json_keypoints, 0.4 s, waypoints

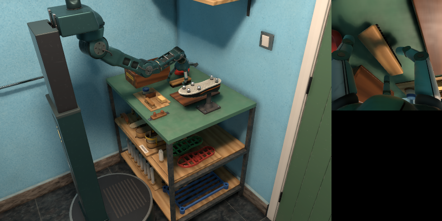R 666 183 36, 0 14 -99, -88 -47 -7, 120, tips 0 -87 152, 29 16 153, -73 42 153. Base. Camera -256 -1260 913, 40 73 -55, 86 -51 -5
{"arm": {"points": [666.4, 165.3, 154.5, 728.0, 215.3, 40.5, 604.8, 149.8, 30.9], "thumb": [0.0, -87.1, 152.0], "index": [28.6, 16.5, 152.7], "middle": [-73.2, 42.3, 152.5]}, "base": [0.0, 0.0, 0.000]}

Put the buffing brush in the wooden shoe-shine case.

{"arm": {"points": [666.2, 165.5, 148.8, 728.2, 215.5, 35.0, 604.8, 150.0, 25.2], "thumb": [0.0, -87.2, 152.0], "index": [28.5, 16.4, 152.8], "middle": [-72.8, 42.4, 152.6]}}
